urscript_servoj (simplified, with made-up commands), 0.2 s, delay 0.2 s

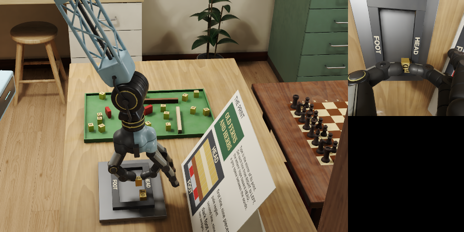R joints 16 28 6 124 -4 24 -17, 595 -95 70, 7 1 -100, 98 16 7, 10, tips 0 -19 158, 30 95 176, 0 15 160, -30 96 176. Torso joints 514. Camera 698 -1245 1030, -1 84 -55, 100 3 3
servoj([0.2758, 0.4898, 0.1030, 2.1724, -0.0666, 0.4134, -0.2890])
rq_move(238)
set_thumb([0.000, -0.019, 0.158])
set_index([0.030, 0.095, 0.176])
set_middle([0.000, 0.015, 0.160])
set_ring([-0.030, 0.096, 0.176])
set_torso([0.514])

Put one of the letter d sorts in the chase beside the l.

servoj([0.2745, 0.4953, 0.1024, 2.1688, -0.0663, 0.4116, -0.2878])
rq_move(255)
set_thumb([0.000, -0.014, 0.156])
set_middle([0.000, 0.007, 0.157])
